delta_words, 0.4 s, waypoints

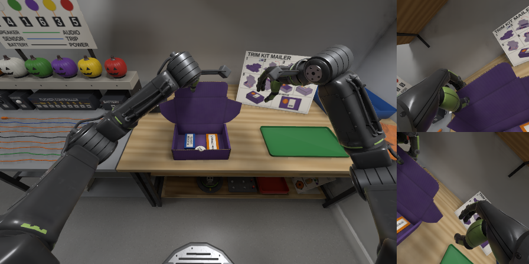R 238 299 480, -4 97 26, -18 -26 95, 36, tips 15 21 124, 24 72 125, 6 73 125, -10 40 67, -21 39 59. L -20 294 524, 0 92 39, 1 39 -92, 10, tips 15 -33 124, 24 -58 126, 6 -58 125, -10 -40 66, -21 -39 60. Base. Head 0 46. Camera 573, 0 72 69, 100 0 0

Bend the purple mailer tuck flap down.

R close 1t500500500i500500500m500500500r500500500l501500500 L down 2 near 8 tipaway 4 close 10t500494500i500507500m500506500r500500501l500501500 B500500500 E500500
